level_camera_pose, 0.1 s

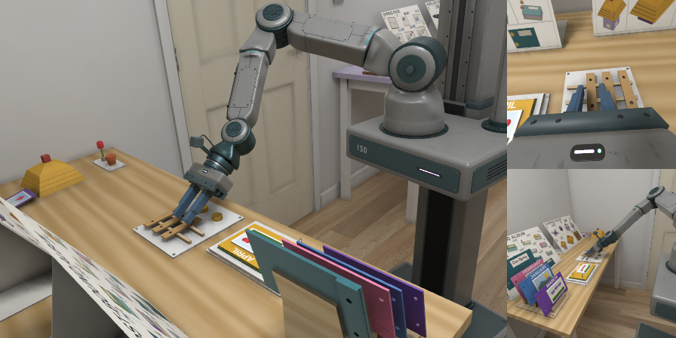R -200 472 824, -60 57 -56, -69 -1 73, 28. Base. Camera 515, -4 41 91, 100 9 0
R450618456440557444431499573028 B500500500

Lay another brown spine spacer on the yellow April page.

R450620455
